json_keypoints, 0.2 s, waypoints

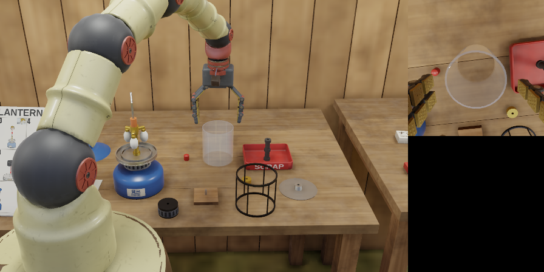R 755 -252 143, 0 0 -100, -4 -100 0, 118. Base. Camera -600 -268 825, 88 4 -48, 4 -100 -1
{"arm": {"points": [754.8, -252.0, 262.9, 757.9, -182.5, 143.1, 752.8, -320.8, 142.7]}, "base": [0.0, 0.0, 0.000]}

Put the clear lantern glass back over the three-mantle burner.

{"arm": {"points": [754.5, -251.6, 260.0, 757.6, -182.2, 140.2, 752.6, -320.5, 139.8]}}
